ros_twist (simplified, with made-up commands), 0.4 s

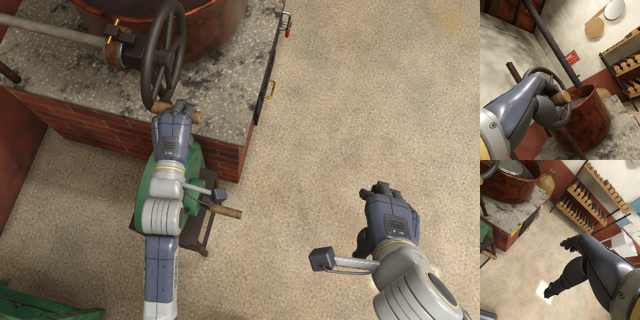R 542 -31 1241, 0 0 -100, 100 0 0, 96, tips 15 -12 123, 21 106 124, 4 106 125, -13 107 122, -28 104 102. L 716 333 1115, 78 10 -62, -60 -16 -78, 0, tips 16 -40 122, 23 -52 124, 6 -47 123, -10 -44 55, -22 -41 51. Camera 403 149 1906, 29 6 -96, 25 -97 1

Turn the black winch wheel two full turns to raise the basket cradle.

right_twist: {linear: {x: -0.002, y: -0.002, z: 0.000}, angular: {x: 0.00, y: 0.00, z: 0.00}}
right_gripper: {position: 0.096}
right_thumb: {thumb_x: 0.000, thumb_y: 0.000, thumb_z: 0.000}
right_index: {index_x: 0.000, index_y: 0.000, index_z: 0.000}
right_middle: {middle_x: 0.000, middle_y: 0.000, middle_z: 0.000}
right_ring: {ring_x: 0.000, ring_y: 0.000, ring_z: 0.000}
right_little: {little_x: 0.000, little_y: 0.000, little_z: 0.000}
left_twist: {linear: {x: 0.151, y: -0.001, z: -0.170}, angular: {x: 0.01, y: 0.06, z: 0.02}}
left_gripper: {position: 0.000}
left_thumb: {thumb_x: 0.000, thumb_y: 0.000, thumb_z: 0.000}
left_index: {index_x: 0.001, index_y: -0.004, index_z: 0.003}
left_middle: {middle_x: 0.000, middle_y: -0.002, middle_z: 0.001}
left_ring: {ring_x: 0.000, ring_y: 0.000, ring_z: 0.000}
left_little: {little_x: -0.002, little_y: -0.004, little_z: -0.002}
